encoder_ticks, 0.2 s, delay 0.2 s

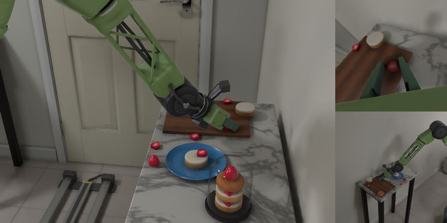R joints -1 45 99 15 -16 169, 1077 -6 22, 77 -6 -63, -8 -100 0, 37. Torso joints 572. Base. Camera 361 -632 604, 54 68 -50, 78 -62 -1
2041,2566,3174,2215,1868,3975,37,572,0,0,2048

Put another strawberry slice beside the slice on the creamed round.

2040,2566,3173,2232,1872,3956,24,572,0,0,2048
